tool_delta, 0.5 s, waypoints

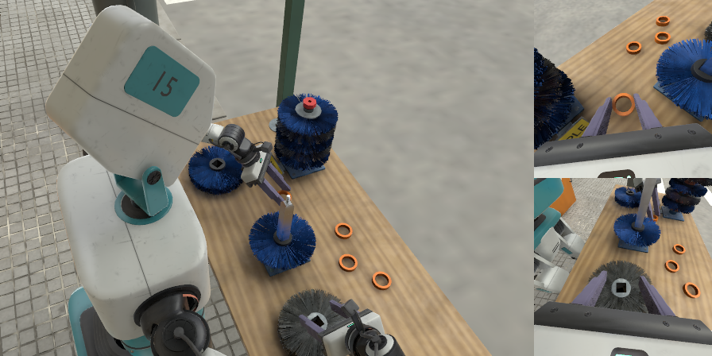R 178 977 451, -32 70 63, 89 0 46, 75. L 109 1037 863, 63 76 -15, -24 0 -97, 50. Base. Camera 1078, 4 74 67, 100 -6 0

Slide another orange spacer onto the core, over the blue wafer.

R500500500 L625573374483499518490
